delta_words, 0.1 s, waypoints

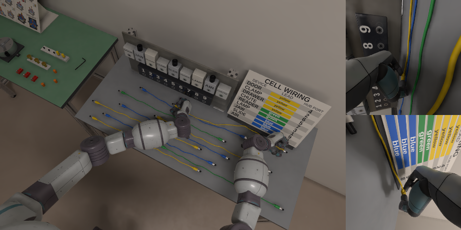R 591 1233 363, 68 61 -41, 57 -7 82, 2, tips 23 42 133, 27 72 135, 9 56 78. L 10 1270 656, -56 61 56, -66 7 -75, 6, tips 24 -39 133, 26 -77 136, 9 -54 93. Base. Camera 1279, 0 91 42, 100 0 0

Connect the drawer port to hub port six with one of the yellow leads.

R right 0 tipaway 0 close 2t500505499i501494497m500500501 L right 3 up 3 away 3 tipaway 0 close 1t504499501i500500500m500500500 B501500500
